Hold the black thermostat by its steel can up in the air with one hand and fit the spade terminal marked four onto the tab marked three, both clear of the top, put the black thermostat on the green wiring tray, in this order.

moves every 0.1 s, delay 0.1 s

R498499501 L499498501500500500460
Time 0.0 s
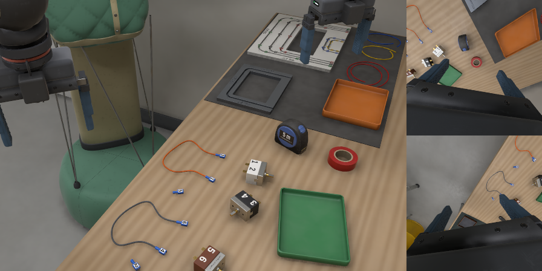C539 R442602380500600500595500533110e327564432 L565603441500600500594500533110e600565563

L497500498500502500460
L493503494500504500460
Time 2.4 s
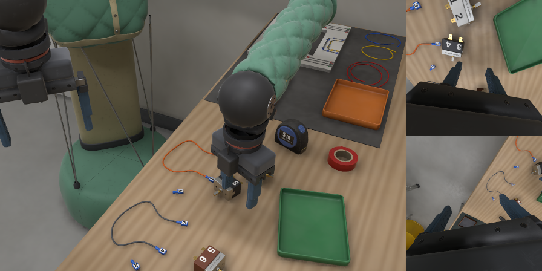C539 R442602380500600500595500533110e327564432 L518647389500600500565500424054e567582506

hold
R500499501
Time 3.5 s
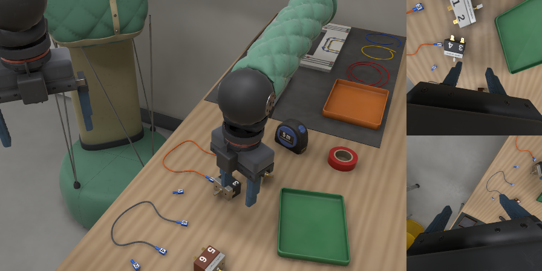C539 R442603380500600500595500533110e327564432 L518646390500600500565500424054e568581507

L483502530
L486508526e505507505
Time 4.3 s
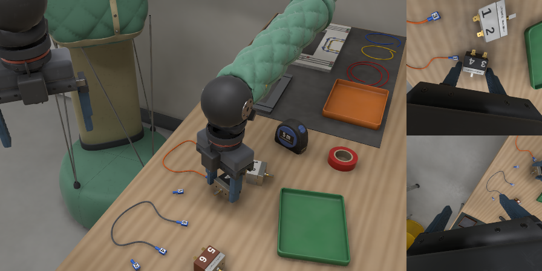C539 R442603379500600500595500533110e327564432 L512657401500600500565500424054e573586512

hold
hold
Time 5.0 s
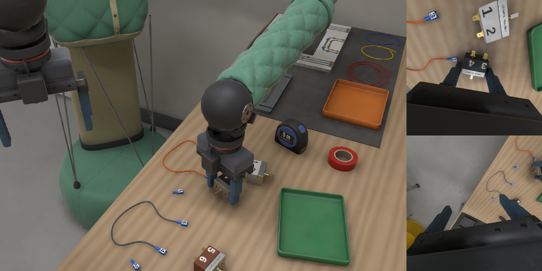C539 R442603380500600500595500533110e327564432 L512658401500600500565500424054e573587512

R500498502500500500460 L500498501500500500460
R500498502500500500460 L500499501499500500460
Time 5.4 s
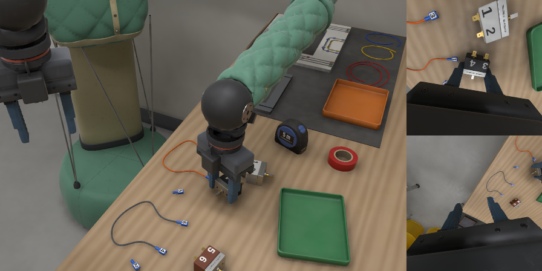C539 R442602380500600500595500533048e327564432 L512658401500600500565500424044e573587512

L500499501500500500490
L500499501
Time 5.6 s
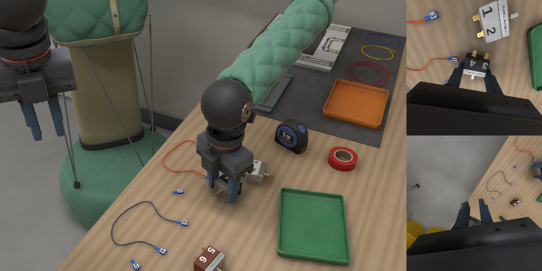C539 R442603380500600500595500533022e327564432 L512658401500600500565500424044e573587512

R503501500500499500500 L500495501
R507507499499497500500 L500487501
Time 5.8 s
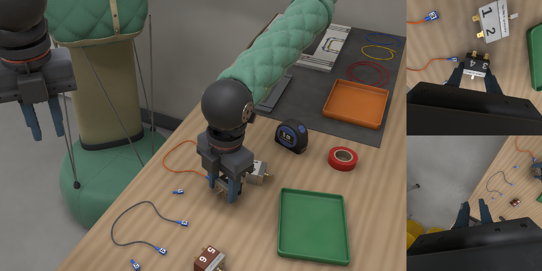C539 R442603380500600500595500533022e327564432 L512658401500600500565500424044e573587512

R515517497499493500500 L500475501500500501500
R524527495500489500500 L500462500e497488496
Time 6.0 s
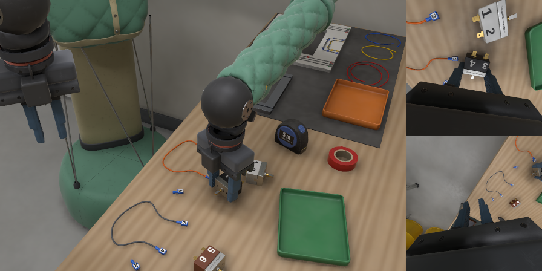C539 R443604379500600500594500534022e329565432 L512656401500600500565500424044e573586512

R531536493500486500500 L502455497500497504500e497486497
R532537492500486499500 L504458494499493508500e499492499
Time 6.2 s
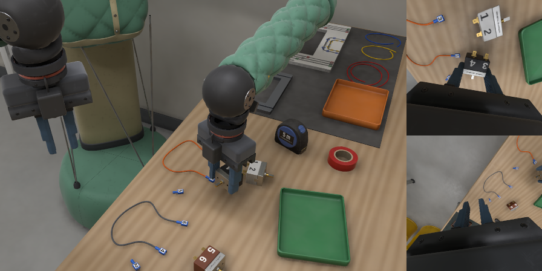C539 R448610378500600500591500542022e333567430 L512649401499600500565500424044e573583512

R533540491500485500500 L506465490498490512500e500502500
R534539491499485500500 L507471487498489514500e500507500
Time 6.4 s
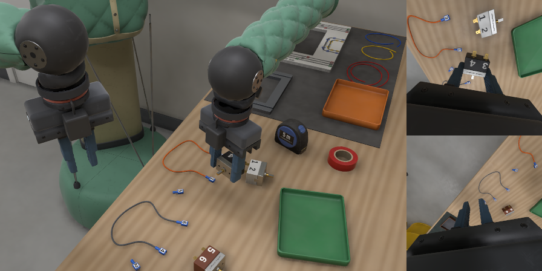C539 R455618376500600501586500551022e340570429 L513641400494600499568503427044e574580513

R533539492499485500500 L507477487498489514500e499510499
R533539492499485499500 L506476487498488515500e499510498
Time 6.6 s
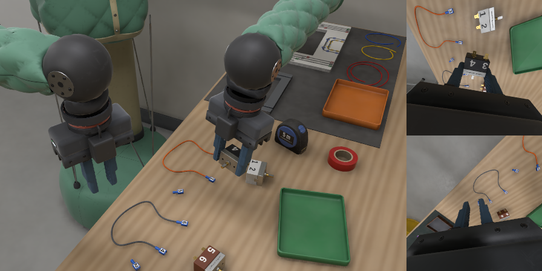C539 R462627374499600501580500560022e347575428 L514635397485599497573509433044e575581514

R530542493500486499500 L506478487498489515500e499512498
R526539493499488499500 L506477486498489515500e498509498
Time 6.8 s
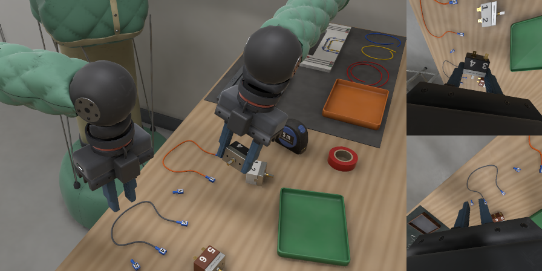C539 R469636372500600500573500569022e355579427 L516630394474596494577517439044e576582516

R520534495499490500500 L506478486498488515500e497511496
R514525497499493500500 L507477486497488515500
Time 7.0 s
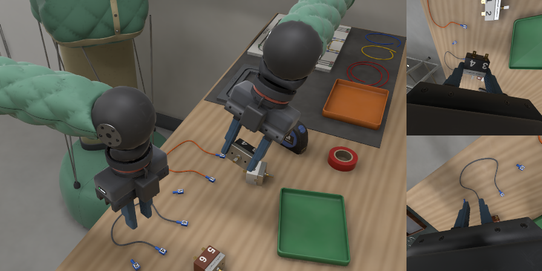C539 R475644370500600500566500575022e361584427 L517626391465593490580525445044e577582517

R507513498 L506477487497489514500
R502504500500499499500 L506476486498488514500
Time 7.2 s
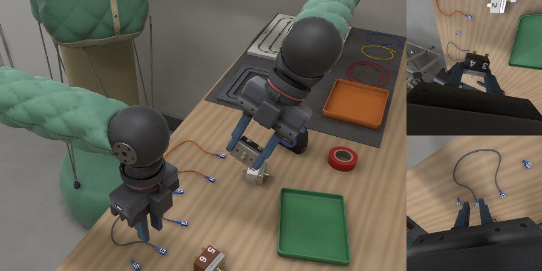C539 R479650369500600500562500579022e365587427 L519621387455588485581533452044e578584518

L506476486498488514500
L507477486498489515500
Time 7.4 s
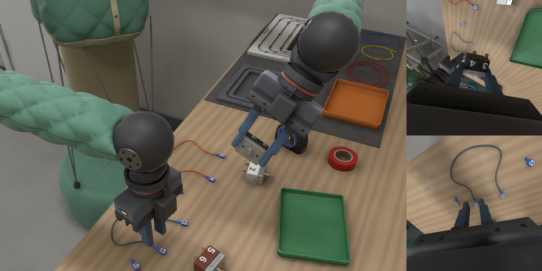C539 R480652369500600500561500579022e366588427 L521616384448583480581541458044e578586518

L507477486498489514500
L508479486498489513500e495510495
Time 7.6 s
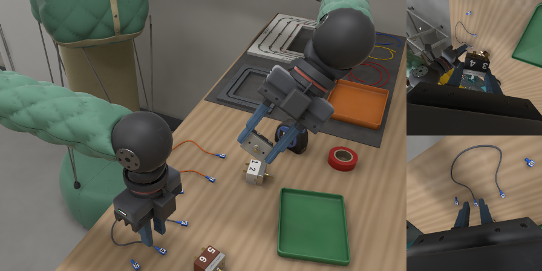C539 R480652369500600500561500579022e366588427 L522612381441577474580549464044e579588519

L506481489498491512500e495508494
L504484492498493509500e495506494
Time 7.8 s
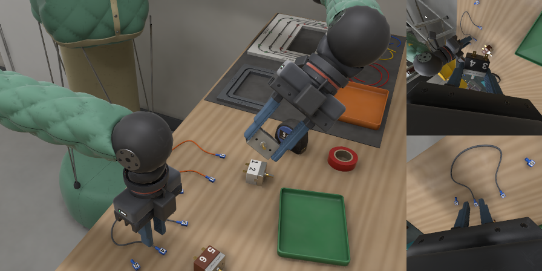C539 R480652369500600500561500579022e366588427 L524608378437571469577556470044e579589520

R499499501 L502489495499495505500
hold
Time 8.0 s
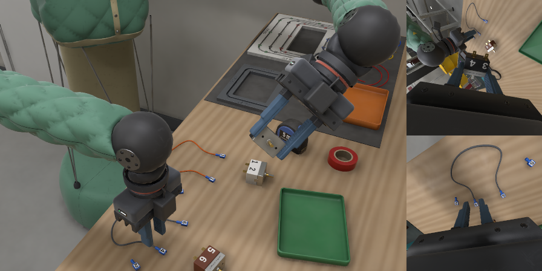C539 R480652369500600500561500579022e366588427 L526605376433566464574561473044e580589520

hold
hold
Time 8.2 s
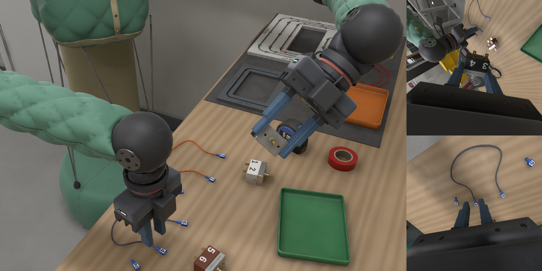C539 R480652369500600500561500579022e366588427 L526604375433564463574562475044e580589520

hold
R498498501 L498498501
R498497502 L497498501
L496498501
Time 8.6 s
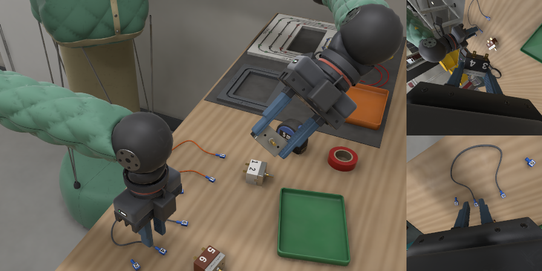C539 R480652369500600500561500579022e366588427 L526604375433564463574562475044e580589520

R499497501
hold
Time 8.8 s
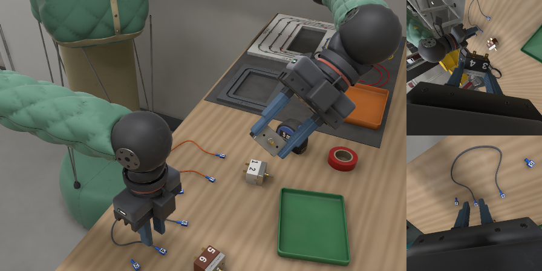C539 R480652369500600500561500579022e366587427 L525604375433564463574562475044e580589520

R499498501
hold
R498502501
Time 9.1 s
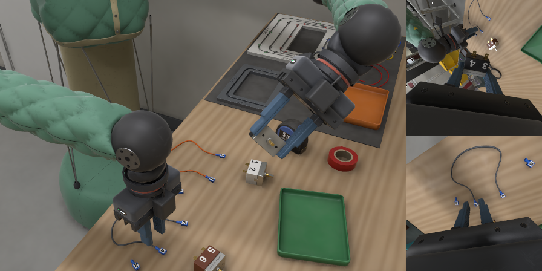C539 R480652369500600500561500579022e366587427 L525604375433564463574562475044e580590520

R499507501
R499512501
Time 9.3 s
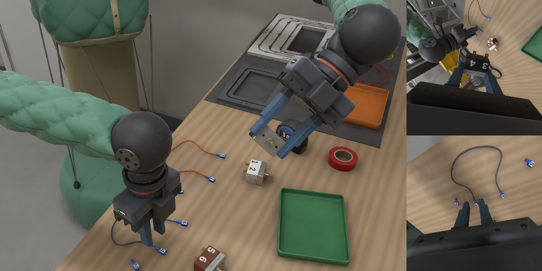C539 R479652369500600500561500579022e366588427 L525604375433564463574562475044e580589520

R499514501500499501500
R499513500
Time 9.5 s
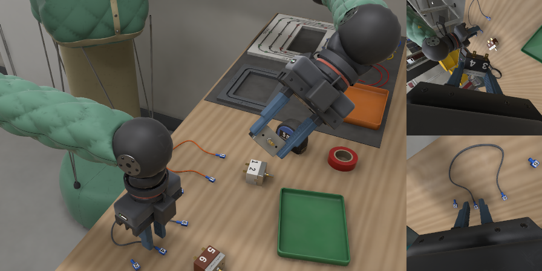C539 R480656369500600500561500579022e366589428 L525604375433564463574562475044e580589520

R500510500
R499505501 L499497501
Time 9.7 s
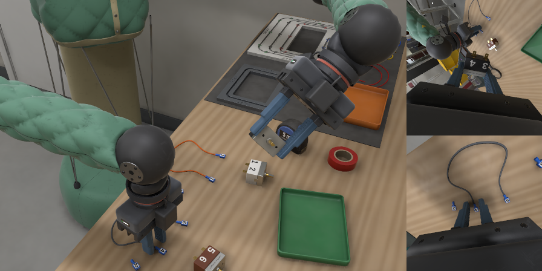C539 R480659369499600500561500580022e367590428 L525604375433564463574562475044e580590520

hold
hold
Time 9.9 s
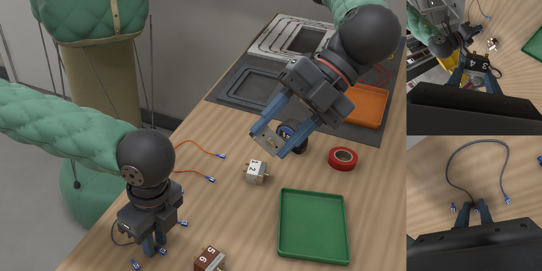C539 R480660369499600500561500580022e367591428 L525604375433564463574562475044e580589520

hold
R499499500499500500478
hold
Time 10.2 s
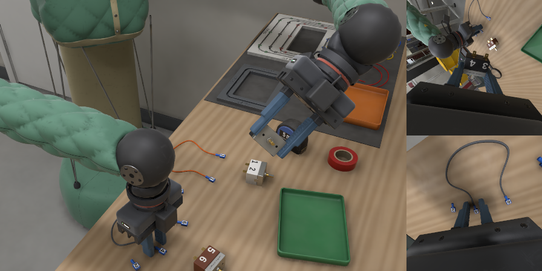C539 R480660369499600500560500580022e367591428 L525604375433564463574562475044e580589520

hold
hold
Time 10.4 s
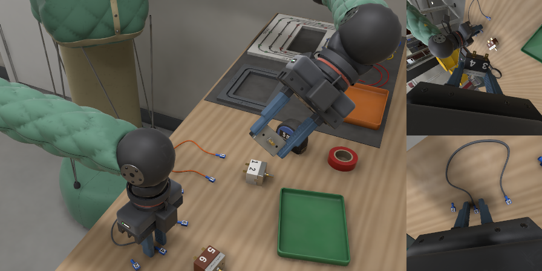C539 R480660369499600499560501580022e367591428 L525604375433564463574562475044e580589520

hold
hold
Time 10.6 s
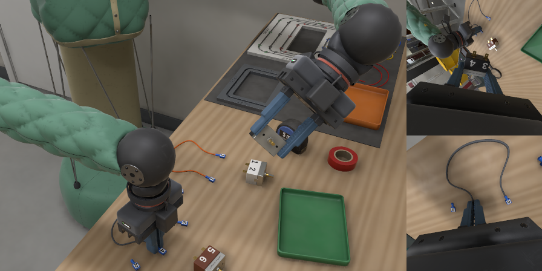C539 R480660369499600500560501580004e367591428 L525604375433564463574562475044e580589520

R498497501
R499491501 L497497500500500502500
R499482501501500499500 L496495500500499504500
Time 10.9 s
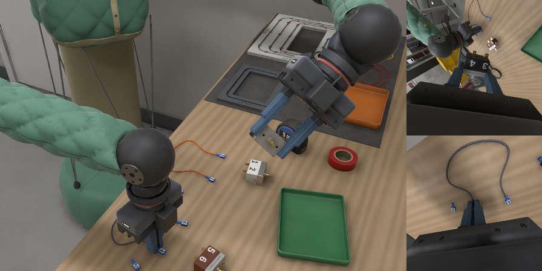C539 R480659369499600499560501580004e367591428 L525604375433564463574563475044e580589520

R501473504504501495500 L496493500501499506500
R502468507508502491500 L496491500501498507500
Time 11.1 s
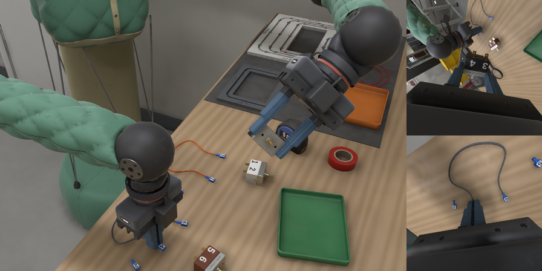C539 R480655369500600501561499580004e367590428 L525603375431562463572565476044e579590520

R504468508511503487500 L494490499502498509500
R505473509512504486500 L493489499502497510500
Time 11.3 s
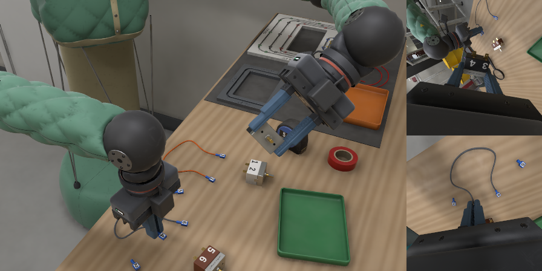C539 R481649371508599507562490578004e364589427 L524601375428559462568569477044e579591520

R505476509513504485500 L493488498502497512500
R506477510513504485500 L494487498502497512500
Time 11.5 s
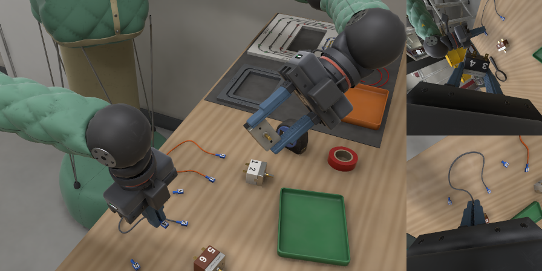C539 R482643372518597515562477575004e361590427 L523599374425554462563575480044e579593520

R506476510513504485500 L494487497503497512500
R505475510513504485500 L493487498503497512500
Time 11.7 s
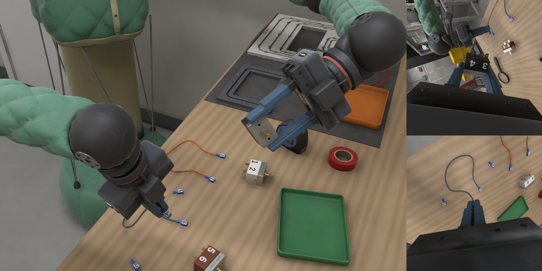C539 R483640374527594522561466571004e359593427 L522598374422549461558579482044e579595520

R505475510513504485500 L492487498502497513500e491511490
R506474510513504485500 L492487498502497513500
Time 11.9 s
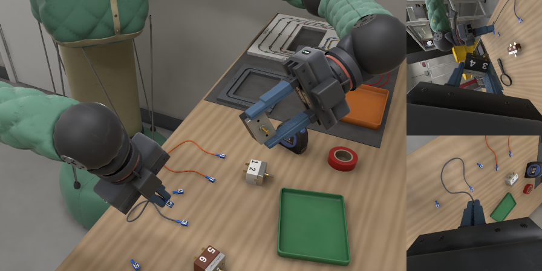C539 R485634376540586531558450564004e356596428 L521595373418541460549586486044e578597519

R508474509513504485500 L493486498502497512500
R509472509513504485500 L494487498502497512500
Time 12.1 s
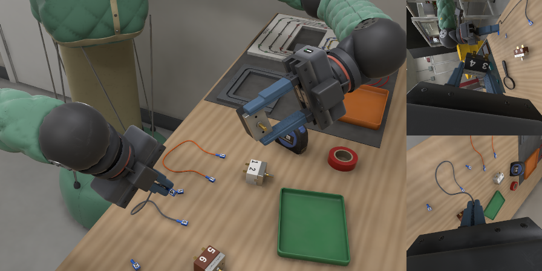C539 R486629378550578537554439557004e354599428 L519592372415534459542590488044e578598519

R510471509513504485500 L494487497502497512500
R512468509513504484500 L494487497503497512500
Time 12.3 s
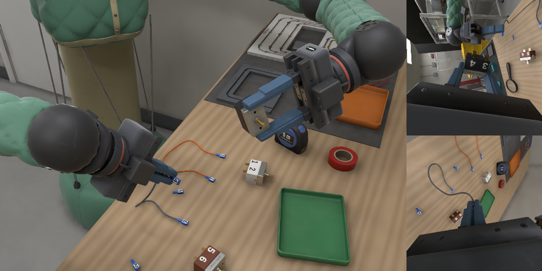C539 R489623380559569542549428550004e353602428 L518590372414527458534594491044e578601519

R513467508513504484500e511516502 L493486498503497512500
R515465508513504484500 L494487498502497513500
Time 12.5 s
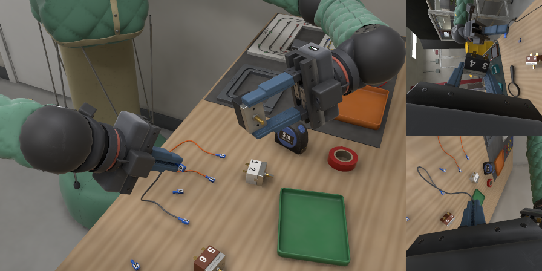C539 R492617381567558546541419541004e353606429 L517587371412521457526596494044e577603519

R516464507513504485500 L494487498502497513500
R518464507513504485500 L495487498502497512500e486522488
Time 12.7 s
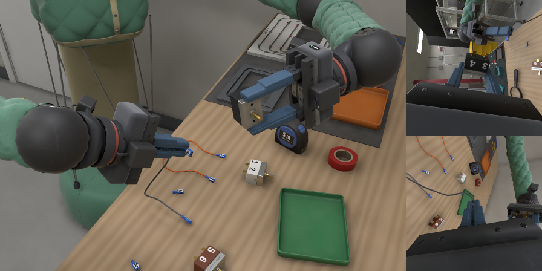C539 R495609383574546549533411532004e353608429 L516585370412513455517598496044e576605519

R518462507513504485500 L495488498502498510500e485521488
R518462508513504484500 L496491498501498508500
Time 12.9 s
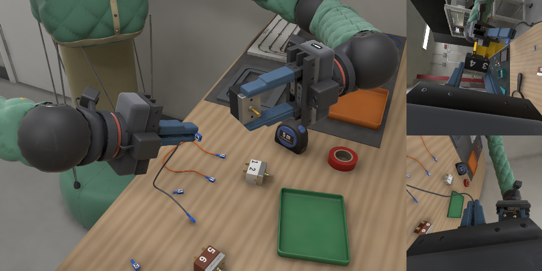C539 R499602384580533551524406523004e355611430 L516583370412507453509600498044e575609518

R517463507512504485500 L496492499501498506500
R517464507512504485500 L496493500501499505500e488512490
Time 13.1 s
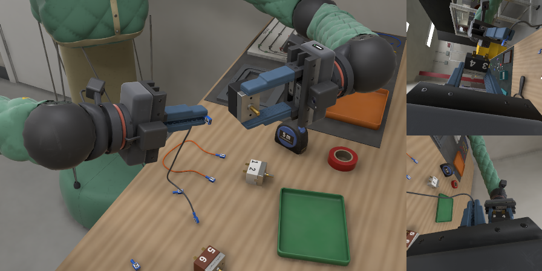C539 R503594385584519551514402513004e357615431 L515582369412503452504600499044e574612518

R514471506510503488500 Le488511490
R509481504507502492500 L498498501500500501500
